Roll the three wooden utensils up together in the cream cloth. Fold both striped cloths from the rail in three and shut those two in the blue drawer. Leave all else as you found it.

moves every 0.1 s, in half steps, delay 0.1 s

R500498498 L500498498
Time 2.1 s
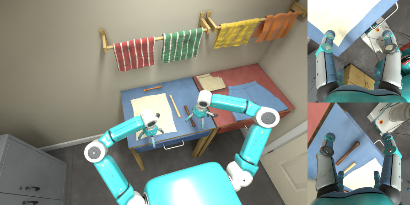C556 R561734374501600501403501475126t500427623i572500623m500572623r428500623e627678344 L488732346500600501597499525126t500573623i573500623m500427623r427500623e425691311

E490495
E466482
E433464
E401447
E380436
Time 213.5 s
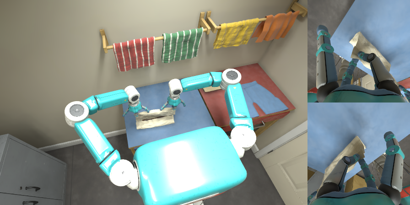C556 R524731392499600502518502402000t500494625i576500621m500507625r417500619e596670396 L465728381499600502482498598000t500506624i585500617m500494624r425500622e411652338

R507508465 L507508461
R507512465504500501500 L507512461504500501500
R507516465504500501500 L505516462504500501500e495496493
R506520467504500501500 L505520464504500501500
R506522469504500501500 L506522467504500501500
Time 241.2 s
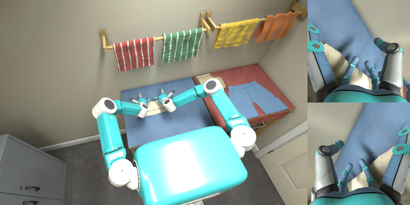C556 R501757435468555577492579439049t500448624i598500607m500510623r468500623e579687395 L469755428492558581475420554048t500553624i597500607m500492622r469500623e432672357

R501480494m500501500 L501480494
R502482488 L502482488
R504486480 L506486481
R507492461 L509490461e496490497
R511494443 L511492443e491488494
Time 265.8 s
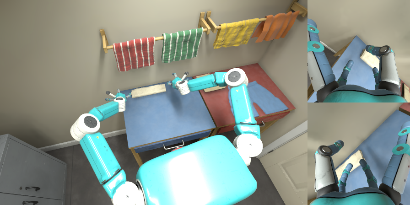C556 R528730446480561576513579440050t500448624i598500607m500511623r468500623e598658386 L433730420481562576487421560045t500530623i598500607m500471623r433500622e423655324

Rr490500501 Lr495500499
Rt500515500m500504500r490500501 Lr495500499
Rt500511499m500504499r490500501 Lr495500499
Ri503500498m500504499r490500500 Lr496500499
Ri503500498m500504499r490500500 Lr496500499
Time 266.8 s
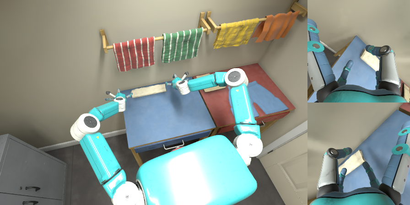C556 R528730446480561576513579440040t500470623i599500606m500524622r441500624e598658386 L433730420481562576487421560046t500530623i598500607m500471623r419500618e423655324

Ri500500499r490500498 Lr496500498
hold
Ri500500499r494500498e506508502
R501498498i501500499r495500499e519528506
Rr495500499e529546509
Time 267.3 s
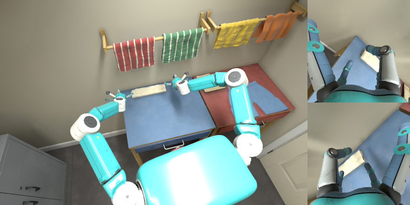C556 R528730446480561576513579440046t500470623i595500608m500529623r430500621e598659386 L433730420481562576487421560046t500530623i598500607m500471623r415500617e423655324

Re529556509
R501498498r496500499e527556506
Rr496500499e524556505
R501498498500500500500r496500499e520558502
Rr496500499e516562501
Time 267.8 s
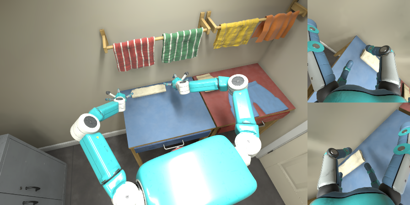C556 R528730447480561577513579440046t500470623i597500607m500530623r423500620e605672388 L433730420481562576487421560046t500530623i598500607m500471623r415500617e423655324

R499498498500498500500r496500499e515560498
R499498496r496500498e514560496
Rr496500498e508562494
R501498498500500500500e502562492
R501496496500494500500e509548492 L501496496502506501500
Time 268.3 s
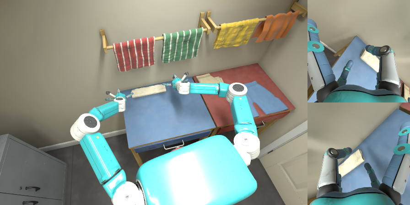C556 R528730446480561577513579440046t500470623i597500607m500530623r417500618e609688387 L433730420481562576487421560046t500530623i598500607m500471623r415500617e423655324

R500492492501480502500e528522492 L502492494502520499500
R500486487505468504500 L503486490505532497500e457512470
R498482485507464504500 L503482490507536498500e450516464
R496484484505464504500 L501484490506536500500e456520468
R498482487505464504500 L502482492506536500500e465512470
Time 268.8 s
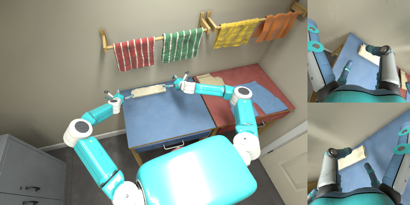C556 R528727444462558572525581447046t500470623i597500607m500530623r416500617e616694385 L434728419499559581500419559046t500530623i598500607m500471623r415500617e415657319

R498484487503464505500 L502482492507536498500e474510477
R495482488503464505500 L502480492507536498500e484500483
R493480489505466504500 L502480494505536497500
R493480489505466504500 L504478495504534499500e504486499
R493478489505464504500 L506478495506534500500e509486505
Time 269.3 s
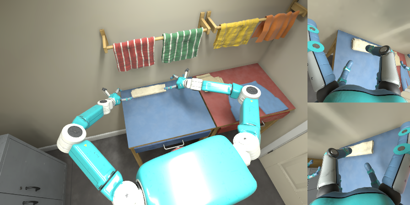C556 R526723440439554557537584461046t500470623i597500607m500530623r416500617e625689383 L435723417527554579517416552046t500530623i598500607m500471623r415500617e410658313

R493478489505464504500 L506478495507536498500e508494507
R493476489506466506500 L504478495509534497500e505502506
R492476491507470511500e505472497 L504480495511528493500e494518500
R490476491509478517500e507490498 L506478495516522488500
R486476491513486527500e510514495 L506476495522514484500
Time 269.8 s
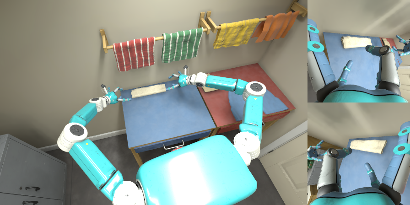C556 R523718438421547539541589478046t500470623i597500607m500530623r416500617e628681382 L437718416551546572528411537046t500530623i598500607m500471623r415500617e411657314

R485476489513490531500 L506476495527508479500
R483472488513492531500 L507470498530506478500
R483480486513494531500 L506478495527506479500
R482478490515494532500 L505474497527504479500
R488478492516500530500e492588485 L507478496527498481500
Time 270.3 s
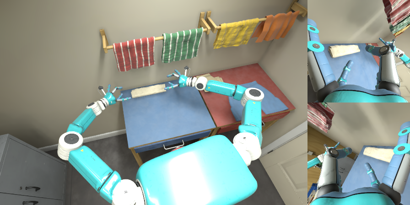C556 R518711436409518537515598491046t500470623i597500607m500530623r416500617e629692380 L439711416563517576512402512046t500530623i598500607m500471623r415500617e404670310

R490478493515512526500 L507482496526488485500
R490478491516522522500 L506482494523480486500
R492480491516526522500 L506484494522476488500
R495488494514526521500 L508486494522476488500
R492488493514526521500 L509486497524476489500e500602473
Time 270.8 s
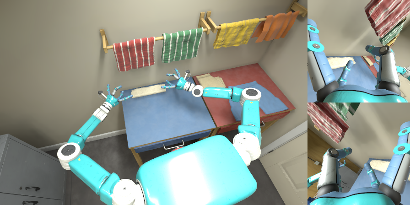C556 R516706434414491550493600505046t500470623i597500607m500530623r416500617e627693381 L440706415551491585499400491046t500530623i598500607m500471623r415500617e399685303

R490486493515526519500 L509484497524476491500
R488484490515524519500 L506482495524474491500
R488482492514524521500 L507478498524474489500
R485480493514526521500 L509478499524474491500
R479476494516528517500 L508476500521472492500
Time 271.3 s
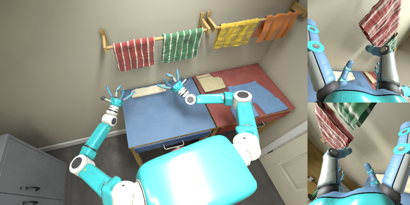C556 R513702433432469566477595521046t500470623i597500607m500530623r416500617e620700382 L441702415529469590493405469046t500530623i598500607m500471623r415500617e403713298

R471474493513530512500 L511472504518468495500
R461472497510534507500 L514470510515466500500
R453468498511534505500 L514466515514466502500
R444464499511534505500 L515464519512466502500
R439464502511534505500 L518462522513466500500
